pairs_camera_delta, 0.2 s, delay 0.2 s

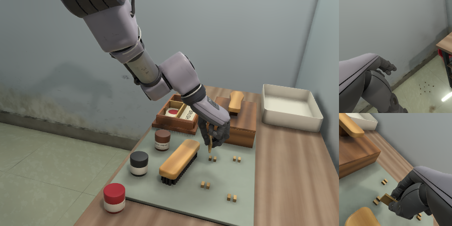R 113 77 789, -6 91 42, 100 9 -4, 0, tips 15 39 124, 21 53 126, 5 53 124, -12 41 58, -27 38 54. L -213 -322 1277, -7 90 42, -35 37 -86, 96, tips 15 12 123, 26 -105 124, 5 -106 125, -16 -106 122, -40 -102 103. Base. Camera 479, 7 -90 -42

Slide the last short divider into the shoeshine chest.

R: position x=-2 y=-3 z=+4 rotation rx=+0.1 ry=-1.3 rz=-0.6 thumb thumb_x=+2 thumb_y=+19 thumb_z=-7 index index_x=-1 index_y=-12 index_z=-5 middle middle_x=+0 middle_y=-8 middle_z=-4 ring ring_x=+0 ring_y=+1 ring_z=-1 little little_x=+0 little_y=+2 little_z=-3 | L: position x=+0 y=+0 z=+0 | base forward=+0 left=+0 turn_left=+0.0
